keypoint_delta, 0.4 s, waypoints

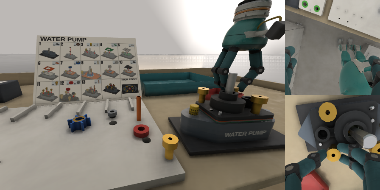R 236 76 304, 1 100 -1, -100 1 -3, 18, tips 0 -18 145, 12 16 146, -12 18 146. L -355 -211 -18, 0 100 0, 88 0 48, 126, tips 0 75 145, 12 -74 147, -12 -74 147. Base. Head -29 18. Camera 187, 0 31 95, 100 0 0

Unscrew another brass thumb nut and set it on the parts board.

R500500498494500472505500529t500500500i500502500m500500500 L500500500 B500500500 E501499
